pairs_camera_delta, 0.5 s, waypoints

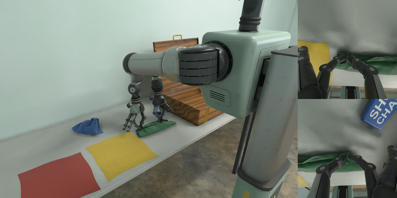R 76 118 1337, 11 96 25, 77 -24 59, 3, tips 0 -11 145, 23 97 133, 0 9 146, -23 98 133. L -58 163 1233, 12 96 25, 78 -24 58, 2, tips 0 10 145, 23 -97 134, 0 -9 146, -23 -97 133. Base. Camera 684, 2 -91 -41

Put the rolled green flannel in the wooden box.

R: position x=-3 y=-2 z=+3 grip=+15 thumb thumb_x=+0 thumb_y=-6 thumb_z=+0 index index_x=+0 index_y=+6 index_z=-4 middle middle_x=+0 middle_y=+6 middle_z=+0 ring ring_x=+0 ring_y=+4 ring_z=-4 | L: position x=-2 y=-2 z=+3 grip=+13 thumb thumb_x=+0 thumb_y=+7 thumb_z=+0 index index_x=+0 index_y=-5 index_z=-4 middle middle_x=+0 middle_y=-6 middle_z=+0 ring ring_x=+0 ring_y=-5 ring_z=-5 | base forward=+0 left=+0 turn_left=+0.0
